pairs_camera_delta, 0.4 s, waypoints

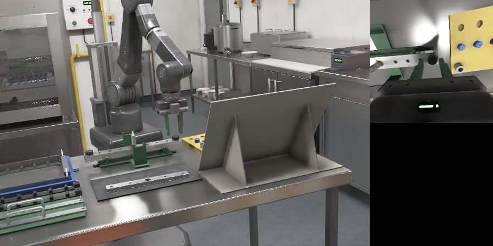R -40 31 1608, 8 96 26, 94 -16 30, 40. Base. Camera 524, -8 -96 -26

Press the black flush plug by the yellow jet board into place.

position x=+3 y=+7 z=+3 rotation rx=-0.1 ry=+0.0 rz=-0.1 | base forward=+0 left=-1 turn_left=+0.0
